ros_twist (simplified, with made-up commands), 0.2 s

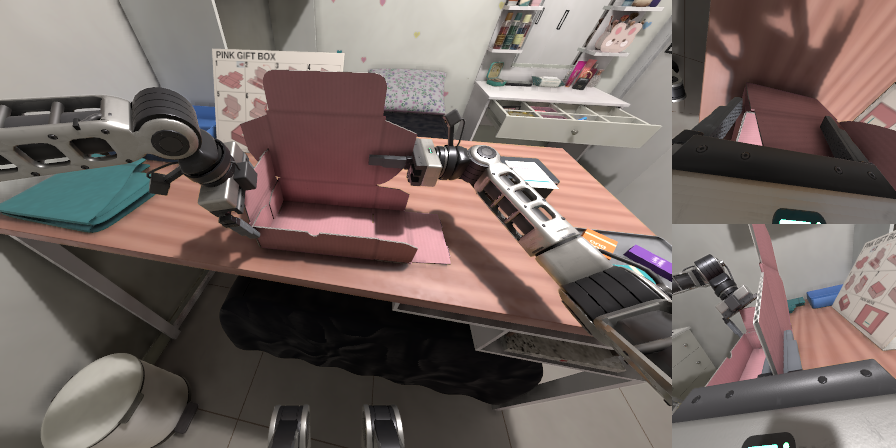R 547 -82 144, 11 99 0, 99 -11 1, 2. L 462 163 86, 36 -16 -92, 93 7 36, 110. Base. Head 0 46. Camera 120 0 385, 70 0 -72, 0 -100 0

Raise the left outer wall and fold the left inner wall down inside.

right_twist: {linear: {x: 0.000, y: 0.001, z: -0.003}, angular: {x: 0.00, y: 0.00, z: 0.00}}
right_gripper: {position: 0.000}
left_twist: {linear: {x: 0.004, y: -0.008, z: 0.000}, angular: {x: 0.06, y: -0.02, z: -0.15}}
left_gripper: {position: 0.106}
cmd_vel: {linear: {x: 0.000, y: 0.000}, angular: {z: 0.00}}
head: {pan: 0.00, tilt: 0.00}
